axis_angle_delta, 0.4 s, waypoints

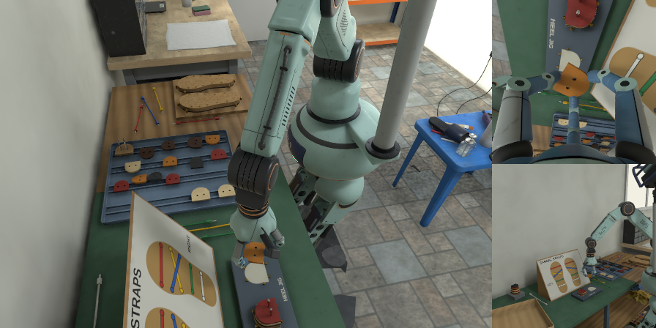R 341 397 129, -1 1 -100, 94 -33 -1, 44, tips 0 -31 145, 27 16 146, -24 14 146. Base. Camera 460 800 797, -18 -70 -69, -97 24 0

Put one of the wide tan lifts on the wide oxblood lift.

position: -0.4 9.9 -1.1; rotation: 0.03 -0.01 1.00 18.8; gripper: 3.0; thumb: 0.0 1.8 -0.7; index: -2.3 -1.4 -1.0; middle: 2.2 -1.3 -1.1
base: 0.0 0.0 0.0
